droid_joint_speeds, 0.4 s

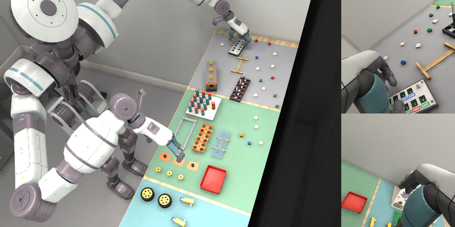R joints 100 48 -66 126 -120 97 -110, 628 -120 409, 0 0 -100, 100 0 0, 119, tips 21 -14 152, 30 130 154, 6 130 155. L joints 58 96 -82 81 138 -16 -45, 476 826 45, 2 -1 -100, -100 -9 -2, 20, tips 24 -31 134, 25 -87 135, 9 -54 93. Torso joints 515. Base. Camera 1128 -563 1558, -40 42 -82, 83 54 -14

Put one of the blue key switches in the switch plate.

[0.00, -0.01, 0.00, 0.00, 0.00, 0.01, 0.01, 0.00, 0.000, 0.000, 0.000, 0.000, 0.000, 0.000, 0.000, 0.000, 0.000, -0.48, -0.03, 0.64, 0.09, -1.62, -0.03, 1.96, 0.94, 0.002, -0.012, 0.000, 0.004, 0.018, 0.000, 0.000, 0.000, 0.000, 0.000, 0.000, 0.000, 0.000]
